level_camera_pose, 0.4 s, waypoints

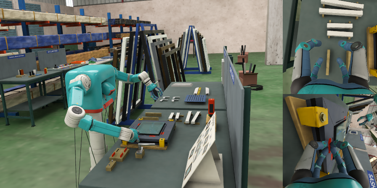R -72 640 1605, 24 43 87, 76 -64 10, 8, tips 0 -12 123, 10 0 122, 0 10 122, -13 0 121. L 117 536 2208, 57 81 -13, 42 -42 -80, 60, tips 0 37 123, 37 0 123, 0 -36 123, -37 0 123. Base. Camera 712, -1 22 97, 100 5 0
R482660651524543587576436510008t500500500i500500500m500500500r500500500 L529634802557581487542458420060t500500500i500500500m500500500r500500500 B500500500

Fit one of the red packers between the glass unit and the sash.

R483651654524543587576436510000t500504498i497499498m499496498r503499499
